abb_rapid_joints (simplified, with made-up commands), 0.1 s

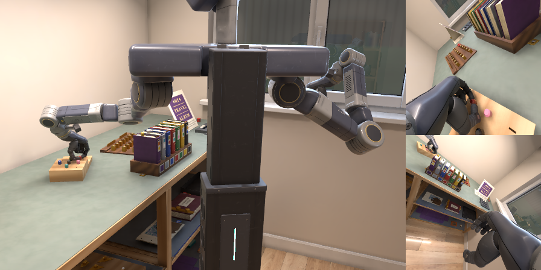R joints 99 63 -42 107 99 -105 -37, 323 -415 290, 14 0 -99, 78 62 11, 50, tips 15 14 124, 21 79 125, 4 79 125, -13 80 122, -27 82 109. L joints 21 67 82 58 -32 -99 -112, 475 507 49, 0 0 -100, -82 57 0, 2, tips 18 -34 106, 18 -58 108, 7 -44 65, -10 -41 58, -21 -39 53. Torso joints 631. Base. Camera -1059 224 590, 95 -14 -28, -14 -99 2
T_ROB_R: MoveAbsJ [99.0,62.8,-42.2,106.6,99.1,-104.6,-36.9], v10, fine, tool0;
T_ROB_R: g_MoveTo 49.8;
T_ROB_R: Set_thumb [14.5,14.4,124.0];
T_ROB_R: Set_index [20.9,78.9,125.3];
T_ROB_R: Set_middle [4.3,79.5,125.0];
T_ROB_R: Set_ring [-12.7,80.3,121.5];
T_ROB_R: Set_little [-27.2,82.0,109.2];
T_ROB_L: MoveAbsJ [20.7,66.6,82.0,57.6,-31.8,-98.6,-111.7], v10, fine, tool0;
T_ROB_L: g_MoveTo 2.0;
T_ROB_L: Set_thumb [17.8,-33.8,106.0];
T_ROB_L: Set_index [18.3,-58.1,107.7];
T_ROB_L: Set_middle [6.7,-43.5,65.0];
T_ROB_L: Set_ring [-9.7,-41.4,57.9];
T_ROB_L: Set_little [-21.1,-39.2,52.7];
Set_torso [631.3];
Set_base [0.0,0.0,0.0];

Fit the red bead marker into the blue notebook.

T_ROB_R: g_MoveTo 49.9;
T_ROB_R: Set_thumb [14.7,14.1,124.0];
T_ROB_R: Set_index [20.8,79.6,125.0];
T_ROB_R: Set_middle [4.3,79.4,124.8];
T_ROB_R: Set_ring [-12.8,80.2,121.5];
T_ROB_R: Set_little [-27.3,82.4,108.8];
T_ROB_L: MoveAbsJ [20.4,67.4,81.4,58.4,-32.1,-99.7,-111.1], v50, fine, tool0;
T_ROB_L: g_MoveTo 0.3;
T_ROB_L: Set_thumb [18.5,-38.6,103.4];
T_ROB_L: Set_index [19.4,-52.6,105.1];
T_ROB_L: Set_middle [6.7,-43.5,63.3];
T_ROB_L: Set_ring [-9.7,-42.1,56.6];
T_ROB_L: Set_little [-21.0,-40.1,52.3];
Set_base [0.1,0.1,0.0];
